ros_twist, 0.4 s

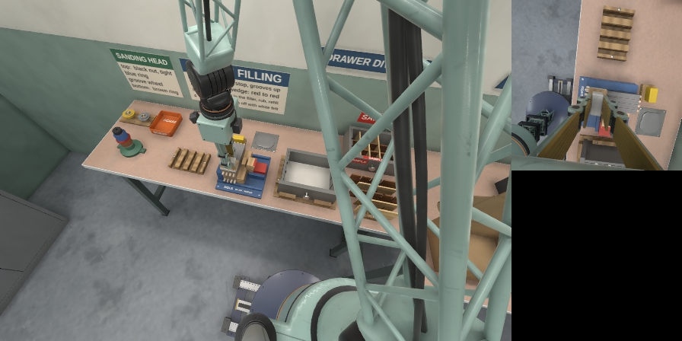R 447 424 134, 0 -1 -100, 100 -1 0, 24. Camera 46 226 761, 51 12 -85, 23 -97 0

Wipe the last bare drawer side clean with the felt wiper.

twist: {linear: {x: 0.053, y: -0.001, z: -0.006}, angular: {x: -0.01, y: -0.10, z: -0.01}}
gripper: {position: 0.012}
